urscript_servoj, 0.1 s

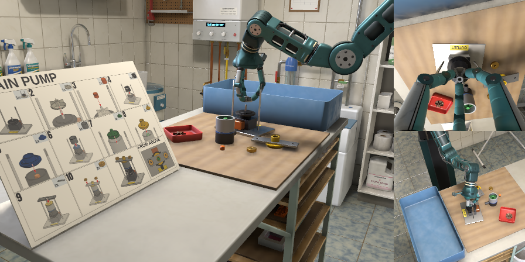R joints -26 31 86 -30 -90 -135, 552 164 127, -1 0 -100, -89 45 1, 26, tips 0 -18 153, 19 11 154, -19 11 154. Torso joints 811. Base. Camera -196 1160 371, 67 -68 -29, -71 -70 2
servoj([-0.4460, 0.5445, 1.4962, -0.5312, -1.5793, -2.3639])
rq_move(211)
set_thumb([0.000, -0.018, 0.153])
set_index([0.019, 0.011, 0.154])
set_middle([-0.019, 0.011, 0.154])
set_torso([0.811])
set_base([0.000, 0.000, 0.0000])

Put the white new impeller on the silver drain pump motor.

servoj([-0.4452, 0.5330, 1.4941, -0.5300, -1.5613, -2.3539])
rq_move(236)
set_thumb([0.000, -0.006, 0.147])
set_index([0.002, 0.001, 0.144])
set_middle([-0.003, 0.001, 0.145])
set_base([0.000, 0.000, 0.0001])
